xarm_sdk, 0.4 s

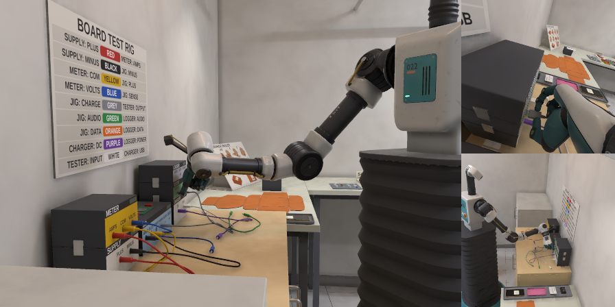R 465 -548 966, 26 -32 -91, -65 -76 8, 4, tips 17 32 107, 23 58 109, 7 45 63, -10 43 56, -22 42 51. Base. Camera 892 624 1198, -45 -89 -8, -89 45 -1
arm.set_servo_cartesian([465.2, -548.4, 965.6, 175.2, -23.9, -38.6])
arm.set_gripper_position(34)
arm.move_thumb(17.4, 32.5, 106.8)
arm.move_index(23.5, 57.9, 109.2)
arm.move_middle(6.7, 44.8, 62.8)
arm.move_ring(-10.4, 42.9, 56.1)
arm.move_little(-22.3, 41.5, 50.9)
base.move(0.0, 0.0, 0.0)

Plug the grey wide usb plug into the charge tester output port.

arm.set_servo_cartesian([470.1, -550.0, 963.0, 175.7, -29.4, -38.9])
arm.set_gripper_position(0)
arm.move_thumb(20.6, 50.0, 96.5)
arm.move_index(22.4, 39.3, 95.2)
arm.move_middle(6.7, 44.8, 62.7)
arm.move_ring(-10.7, 43.1, 56.3)
arm.move_little(-21.2, 40.9, 51.1)
base.move(0.2, -0.1, 0.0)
